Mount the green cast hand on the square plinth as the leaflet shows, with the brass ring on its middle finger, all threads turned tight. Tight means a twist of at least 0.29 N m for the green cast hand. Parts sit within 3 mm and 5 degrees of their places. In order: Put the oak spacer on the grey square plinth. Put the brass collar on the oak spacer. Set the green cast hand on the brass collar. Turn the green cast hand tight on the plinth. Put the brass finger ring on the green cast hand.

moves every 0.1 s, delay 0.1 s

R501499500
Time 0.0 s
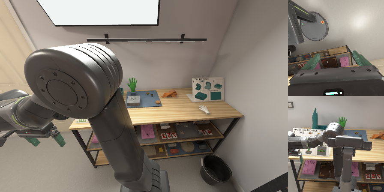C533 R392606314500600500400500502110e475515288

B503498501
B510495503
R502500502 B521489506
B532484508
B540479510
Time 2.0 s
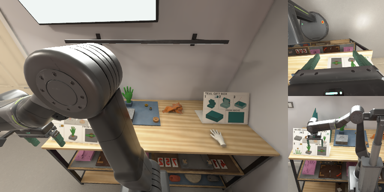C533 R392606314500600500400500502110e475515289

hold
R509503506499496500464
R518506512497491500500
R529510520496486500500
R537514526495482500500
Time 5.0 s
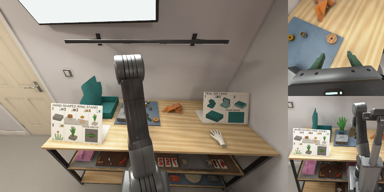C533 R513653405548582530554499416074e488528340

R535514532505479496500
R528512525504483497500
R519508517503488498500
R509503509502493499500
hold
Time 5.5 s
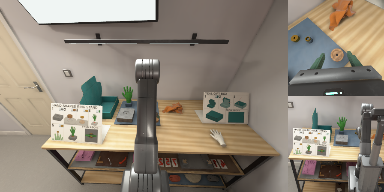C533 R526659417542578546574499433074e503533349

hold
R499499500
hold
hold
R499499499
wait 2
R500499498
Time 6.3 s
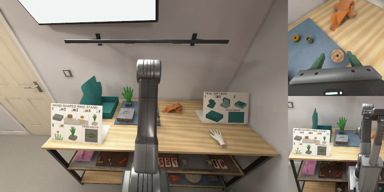C533 R526659417542578547575500433074e504533349

hold
hold
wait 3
R502508500
R504517500
R505522501501501500500
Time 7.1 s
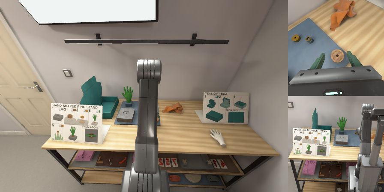C533 R527661417542578547575500433074e505535352

R505522502
R504520502
R503517501
R502509500
R500503500
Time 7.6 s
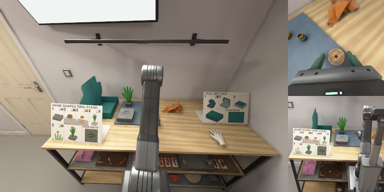C533 R529672418542578547574500433074e509542359

hold
R499499499500499500460
R500499499500499500460
R500499499500500500460
hold
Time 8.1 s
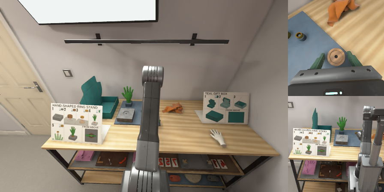C533 R529673419542578547574500433073e509542359

R500499499500500500460
R500499499500500500490
R500499499500500500490
R500499499500500500490
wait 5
R499490500
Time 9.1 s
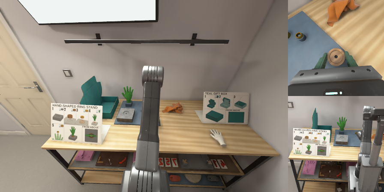C533 R529672418542578547574500433057e509542359

R495480500500499500500
R479477502500496500500
R462479506500493500500
R451483508500490500500
R447486508500489500500
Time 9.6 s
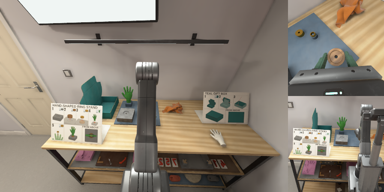C533 R515662421537578550581500441057e499535352

R446486508501489500500
R447486509501489500500
R447486508500489500500
R447487508500489500500
R446490508500489500500
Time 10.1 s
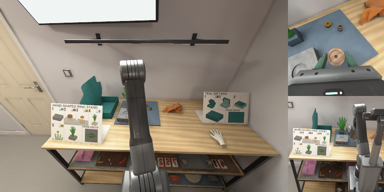C533 R485655426526578557591500458057e484533347

R446494508500489501500
R446497508500489501500
R450499508500490500500
R460501506500492500500
R473501503501494500500
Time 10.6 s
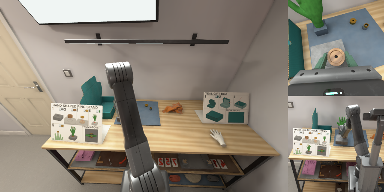C533 R458655431515578561597500476057e471536346

R487500501
R497499500500499501500
R501499499
hold
hold
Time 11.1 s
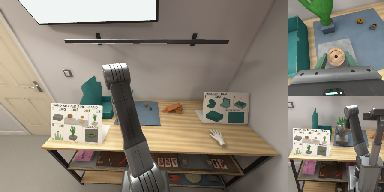C533 R455655431513578562598500479057e470536346

hold
hold
R502499499
hold
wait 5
R500506500498500505500
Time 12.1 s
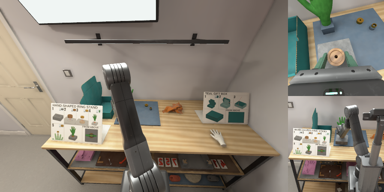C533 R455655431513578562598500479057e470536346

R499512502497500510500
R500511502498500508500
R501507500
R503503499
R505501500
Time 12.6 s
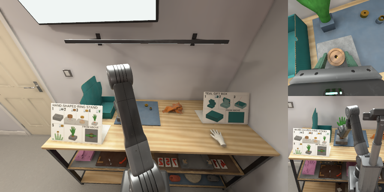C533 R455660432505580559597509479057e473538350

R504501500501500497500
R501502499502500494500
R500503499502500493500
R499503499502500494500
R500501499502500496500
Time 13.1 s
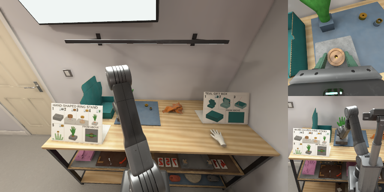C533 R455661432512578561598501479057e470540351

hold
hold
R501499499500500500514
hold
hold
hold
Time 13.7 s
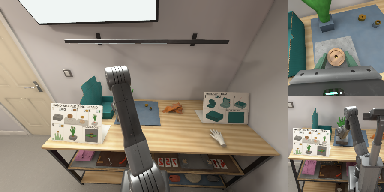C533 R455662432513577562598500479057e470540351

hold
hold
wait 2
R500492497
R502483496500500500485
R511474503500502500500
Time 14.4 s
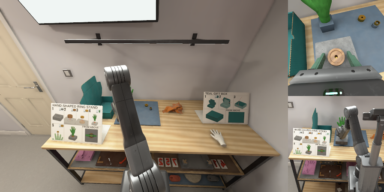C533 R455658431513577562598500479071e470538349

R522471513501504500500
R531476523501505500500
R536485528502505500500
R538495531502505499500
R539503531502506499500
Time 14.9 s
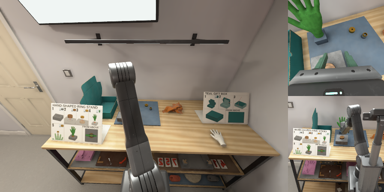C533 R471649444519576562596500471056e477536350

R537512529502506499500
R536516528502505499500
R537516529502505499500
R538513530502506499500
R537510529502506500500
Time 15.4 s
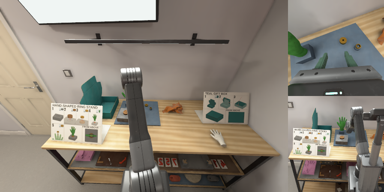C533 R491657460527574561592500461056e485547363

R534507527502505500500
R527504521501504499500
R519502514
R510500507501501500500
hold
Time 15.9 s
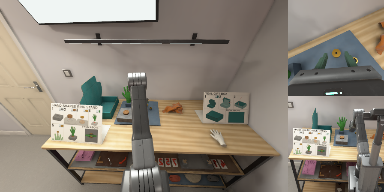C533 R504659471530573561589500455056e490554369

hold
hold
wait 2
R499499499
hold
hold
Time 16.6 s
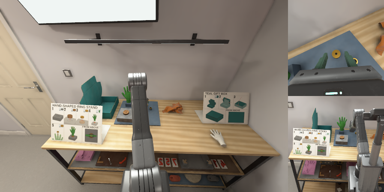C533 R504659471530573561589500455056e490554370

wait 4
R502508503
R504517507
R505522509
R505523509
R505521508
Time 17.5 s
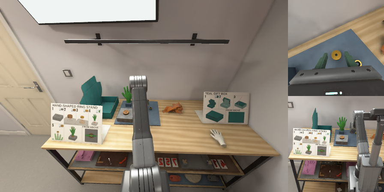C533 R505668475531573561589500455056e491561375

R504517505
R502509502
hold
hold
R500499499500500500460
R500499499500500500460
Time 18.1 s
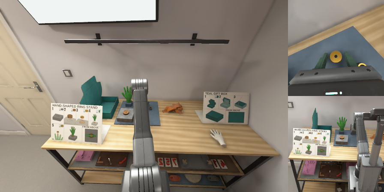C533 R506673476530573561589500455056e492565378

R500499499500500500460
hold
R500499499500500500461
hold
hold
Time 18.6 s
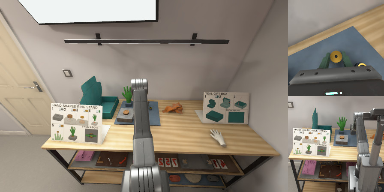C533 R506673476531573561589500455039e492565378

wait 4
R500490498
R497480496
R486476486500498500500
R473477476500496500500
R466480469500496500500
R463482467500495500500
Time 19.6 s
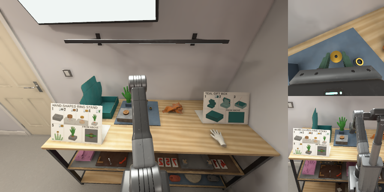C533 R498663469528573562591500459039e487554369

R463481467500495500500
R464478468500495500500
R464477468500495500500
R464479467500495500500
R463485466500495500500
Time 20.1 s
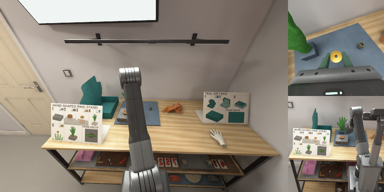C533 R478653452523573565594500467039e480540355

R462492466500495500500
R462500466500494500500
R465506468500495501500
R473507475500496501500
R482506483499497500500
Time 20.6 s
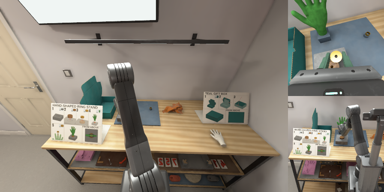C533 R459652435516573567597500476039e472536347

R491504491
hold
hold
hold
hold
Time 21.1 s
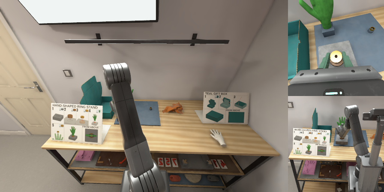C533 R455653432515573566598500478039e471536347

hold
R502498499
hold
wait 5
R499503498499500507500
R498506498497499512500
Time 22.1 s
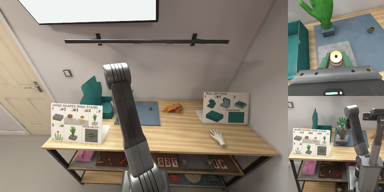C533 R455654432512574566597503478039e472536347

R500507498497499509500
R501506499499500504500
R503504500
R506501500
R504500500501500497500
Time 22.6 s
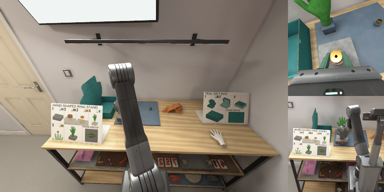C533 R456657432506577564597511478039e475537349

R500500499502500494500
R497501498503500492500
R498501498503500492500
hold
hold
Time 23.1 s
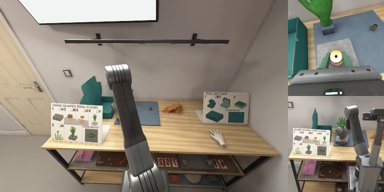C533 R455658432514573567598500479039e471539350

R501500499500500500500
hold
R501500499500500500514
hold
hold
hold
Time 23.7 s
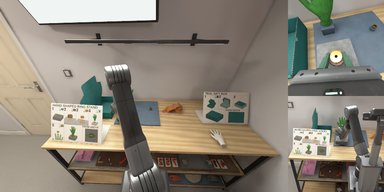C533 R455658432515573567598500479053e470539350

hold
hold
R501489496
R503479494499503500481
R513477496497510501500
R523481499494517502500
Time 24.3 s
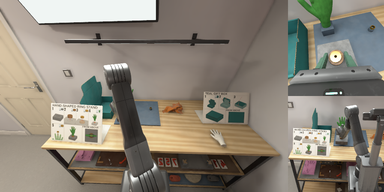C533 R456652430517574565597500475053e470535345

R531485500492522504500
R535487499490528505500
R538487500490533506500
R538487500490535508500
R538486500491538509500
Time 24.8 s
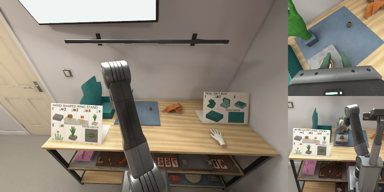C533 R474645431534585539574501432034e473534344

R538484500492542510500
R537482501494545511500
R534480502497548511500
R530478503499551510500
R524478504501552508500
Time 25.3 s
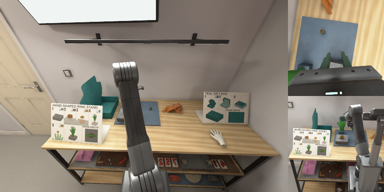C533 R492636432531595501500501400034e482537351

R518479505502551506500
R513478504502551505500
R507477504501551503500
R500478504500551501500
R494478504499552500500
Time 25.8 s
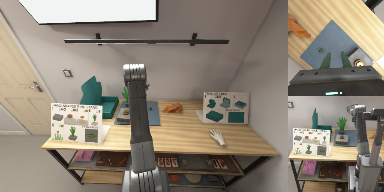C533 R499624435512598482418500443034e489540357

R488477504497552499500
R482478504495551500500
R477479505494551501500
R475480508493551502500
R472481512493551504500
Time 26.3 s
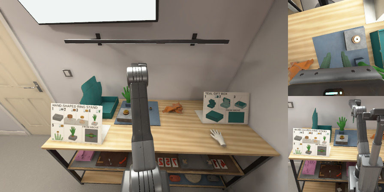C533 R490612438489596473407500536034e491545362

R471484516494551506500
R470487521495551507500
R469489526496549509500
R468492530497546510500
R469496534499543510500
